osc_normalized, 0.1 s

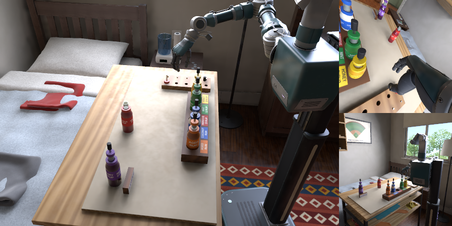R 395 -426 190, 0 1 -100, 87 49 0, 40, tips 15 19 125, 24 74 126, 6 75 126, -10 40 66, -22 39 59. Base. Camera 630 845 934, -11 -77 -63, -99 13 2

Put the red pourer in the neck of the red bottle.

[0.061, -0.092, -0.066, -0.003, -0.001, -0.107, 0.15, 0.000, 0.000, 0.000, 0.000, 0.000, 0.000, 0.000, 0.000, 0.000, 0.000, 0.000, 0.000, 0.000, 0.000, 0.000, 0.000, 0.000, 0.000]
